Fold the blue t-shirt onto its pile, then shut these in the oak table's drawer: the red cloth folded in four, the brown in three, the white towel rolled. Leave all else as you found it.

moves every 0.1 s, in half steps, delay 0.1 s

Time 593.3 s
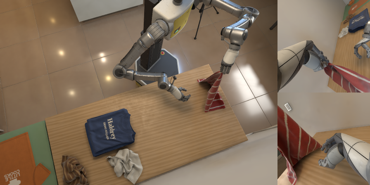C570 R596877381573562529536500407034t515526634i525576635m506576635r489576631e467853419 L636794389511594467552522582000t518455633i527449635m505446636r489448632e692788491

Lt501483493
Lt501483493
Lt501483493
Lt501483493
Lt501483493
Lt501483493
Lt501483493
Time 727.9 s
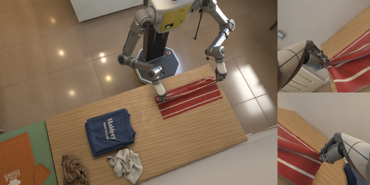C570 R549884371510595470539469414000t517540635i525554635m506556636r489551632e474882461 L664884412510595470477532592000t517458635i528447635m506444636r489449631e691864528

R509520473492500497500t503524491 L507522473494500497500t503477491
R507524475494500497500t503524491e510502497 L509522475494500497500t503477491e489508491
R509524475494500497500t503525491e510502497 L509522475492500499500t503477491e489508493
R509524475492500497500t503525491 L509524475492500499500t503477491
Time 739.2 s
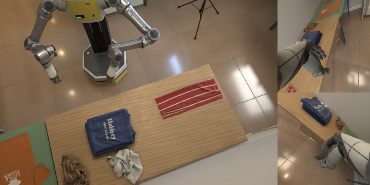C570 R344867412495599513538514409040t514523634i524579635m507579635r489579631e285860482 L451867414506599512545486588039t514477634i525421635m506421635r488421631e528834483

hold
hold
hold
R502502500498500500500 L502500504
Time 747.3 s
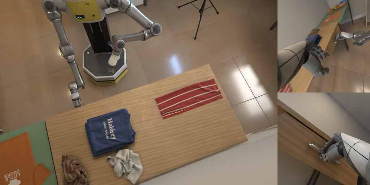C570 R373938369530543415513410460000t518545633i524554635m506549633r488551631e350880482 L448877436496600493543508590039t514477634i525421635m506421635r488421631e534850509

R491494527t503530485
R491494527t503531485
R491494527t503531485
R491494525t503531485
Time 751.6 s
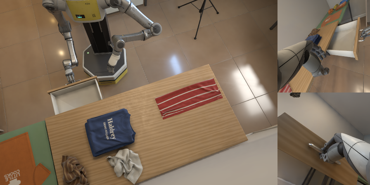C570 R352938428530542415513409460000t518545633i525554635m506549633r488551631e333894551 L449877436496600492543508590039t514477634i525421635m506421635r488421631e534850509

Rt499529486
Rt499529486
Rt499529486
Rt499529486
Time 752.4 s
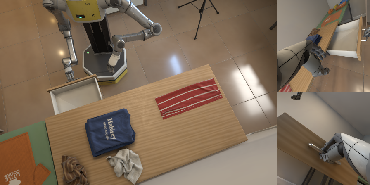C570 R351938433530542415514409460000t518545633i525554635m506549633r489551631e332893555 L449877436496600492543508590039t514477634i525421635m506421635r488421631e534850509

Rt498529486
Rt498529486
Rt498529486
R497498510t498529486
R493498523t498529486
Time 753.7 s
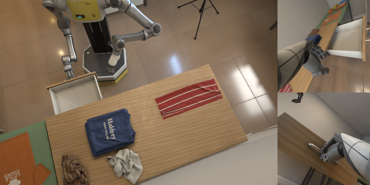C570 R349938438530542415514409460000t518545633i525554635m506549633r489550631e331892560 L449877436496600492543508590039t514477634i525421635m506421635r488421631e534850509

Rt498529486r500497498
Rt498529486
Rt498529486
Rt497529486r500498499
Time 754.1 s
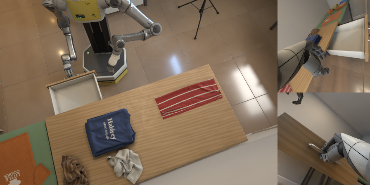C570 R348938441530542415513409460000t518545633i525553635m506549633r489550630e330891562 L448877436496600492543508590039t514477634i525421635m506421635r488421631e534850509

R497498512t497529486
R493498523t497529486
R491498527t497528486
Rt497528486
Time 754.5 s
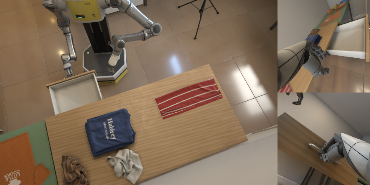C570 R347938443530542415514409460000t518545633i525554635m506549633r489550630e330891564 L448877436496600492543508590039t514477634i525421635m506421635r489421631e534850509

Rt497528486
Rt497528487
Rt497528487
R497498510t497528487
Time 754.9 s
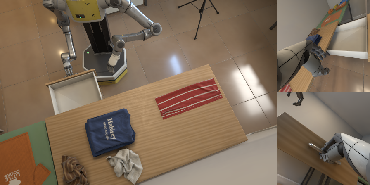C570 R346938445530542415514409460000t518545633i525553635m506549633r489550630e330890565 L448877436496600492543508590039t514477634i525421635m506421635r488421631e534850509

R493498523t497528487
R491498527t497528487
Rt497528486
Rt497528487
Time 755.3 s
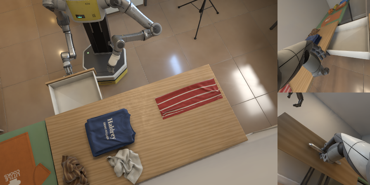C570 R345938448530542415514409460000t518545633i525553635m506549633r489550630e329889567 L448877436496600492543508590039t514477634i525421635m506421635r488421631e534850509

Rt497528487
Rt497528487
R497498510t497528487
R493498523t497528487
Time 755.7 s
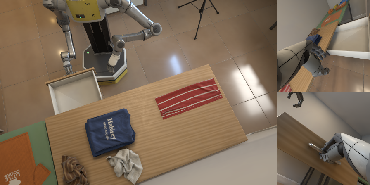C570 R345938449530542415514409460000t518545633i525553635m506549633r489550630e329889568 L449877436496600492543508590039t514477634i525421635m506421635r489421631e534850509

R491498527t496528487
Rt496528487
Rt496528487
Rt496528487
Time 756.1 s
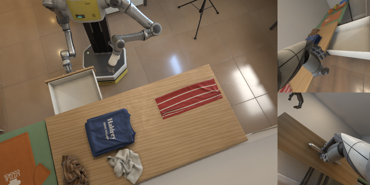C570 R344938452530542415514409460000t518545633i525553635m506549633r489550630e328888570 L448877436496600492543508590039t514477634i525421635m506421635r488421631e534850509

Rt496528487
R497498512t496528487
R493498523t496528487
R491498527t496528487
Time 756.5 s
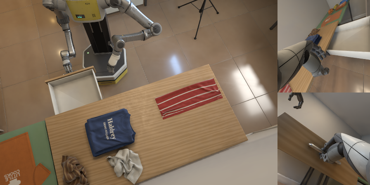C570 R344938453530542415513409460000t518545633i525553635m506549633r489550630e328888571 L449877436496600492543508590039t514477634i525421635m506421635r488421631e534850509

Rt496528487
Rt496528487
Rt496528487
Rt496528487
R497498510t496528487
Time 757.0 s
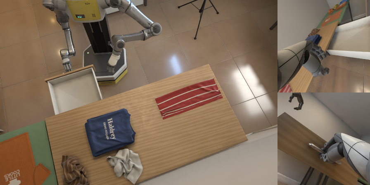C570 R343938456530542415513409460000t518545633i525553635m506549633r489550630e328887573 L448877436496600492543508590039t514477634i525421635m506421635r488421631e534850509

R493498523t496528487
R491498527t496528487
Rt504531485i495481491r500496498
Rt504530485
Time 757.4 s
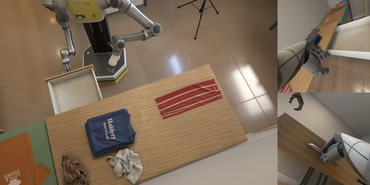C570 R342938457530542415514409460000t518545633i525555636m506549633r489552631e327887574 L449877436496600493543508590039t514477634i525421635m506421635r488421631e534850509

R493498521t503530485
Rt503530485
R496496516t503527488i495481492m500496498r500496498
R500496504t503524489i495483492
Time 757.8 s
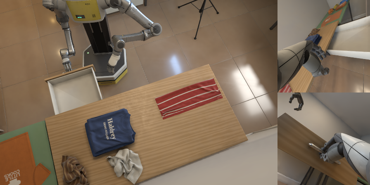C570 R342938457530542415513409460000t518546633i526555636m506549633r489552631e327887574 L449877436496600493543508590039t514477634i525421635m506421635r488421631e534850509

R500496498t501513495i498490496m500498499r500498499
Rt500501500i501499500m499500500r500501501
Rt500501500i499501500m500501500r500502501
R500498502t500501500m500501500r500502500
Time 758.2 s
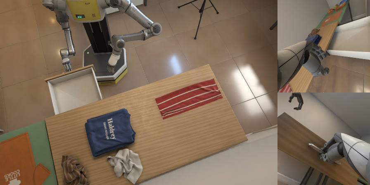C570 R342938456530542415513409460000t517544634i527555636m506550633r489551631e328887573 L448877437496600492543509590039t514477634i525421635m506421635r488421631e534850509

R500498502t500501499i500503500m500502500r500502500
Rt500501499i500501500m500502500r500503500
Rt500497498i500506499m500506500r500506500
Rt499491499i499508497m500512502r500511500
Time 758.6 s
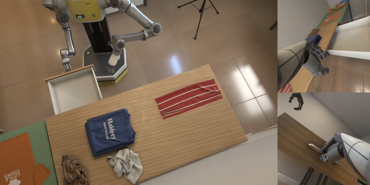C570 R343938456530542415513409460000t517542634i526557637m506551633r489554631e328887573 L448877436496600492543508590039t514477634i525421635m506421635r488421631e534850509

Rt498486499i499516498m500513501r500516501
Rt498486501m501514501r500510500
Rt498488501i500512501m501514501r500512500
Rt499493501m501511501r500509499
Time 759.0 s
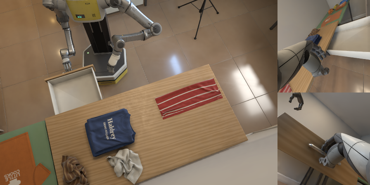C570 R343938456530542415514409460022t515530633i525571635m506565634r489569632e328887573 L449877436496600492543508590039t514477634i525421635m506421635r488421631e534850509

Rt500498501m500507501r500507500
Ri500504501
Ri500504501
Rt500501500i500504501m500502500
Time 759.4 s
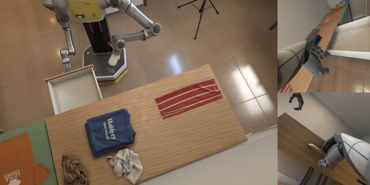C570 R343938457530542415514409460035t514525634i525575635m506576635r489577631e328887574 L448877436496600492543508590039t514477634i525421635m506421635r488421631e534850509

Ri500505501
hold
R497494508t500498500i500507501m500503500r500502500
R491486525i500508501
R485482539i500504500m500501500
R485478543i500499499e479478540
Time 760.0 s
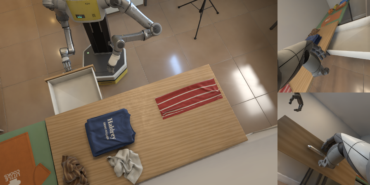C570 R341936460530543415514409460041t514523634i525582636m506579635r489579631e327886576 L449877436496600492543508590039t514477634i525421635m506421635r488421631e534850509

R488466535506498503500t500497499i500499499m500502500r500503500e468470547
R491446521517496508500t500497500e465460556
R495430511525494511500
R497424508527492511500
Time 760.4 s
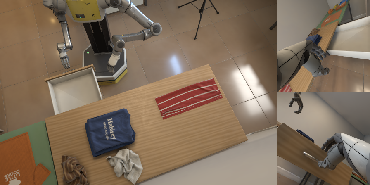C570 R339927466530551420518414452044t514521634i525581635m507581635r489582632e321879587 L448877436496600492543508590039t514477634i525421635m506421635r488421631e534850509

R497424508527492509500
R495426507527492509500
R500430496525490513500t500498500i500502500m500503500r500502500
R515438480522488515500
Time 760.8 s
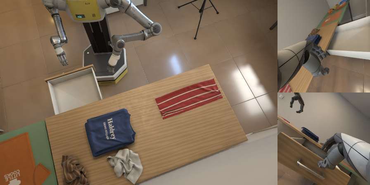C570 R339912468529570435529429436045t514520634i525581635m507581635r489582632e307868595 L449877436496600492543508590039t514477634i525421635m506421635r488421631e534850509

R522444468522486517500i500502500m500502500
R523446462522484517500
R523446462522484517500
R524444465522484517500
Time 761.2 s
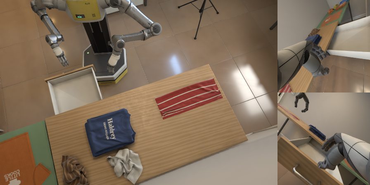C570 R343900461526584452544445429049t513518634i525583635m507584635r489584631e281861581 L448877436496600492543508590039t514477634i525421635m506421635r488421631e534850509

R524444465522484517500
R524446465524484517500
R524454471520486515500e431422335
R518466482515490512500e443402352
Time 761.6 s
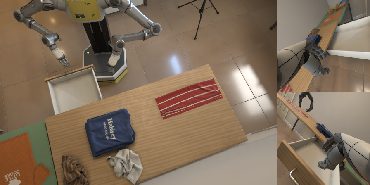C570 R349889453519593470558465427049t513518634i525583635m507584635r489584631e259850547 L448877436496600492543508590039t514477634i525421635m506421635r488421631e534850509

R514474488511492507500e458388362
R512478487509492505500e471378368
R510478487509492505500e489374374
R510478487511492505500e503382388
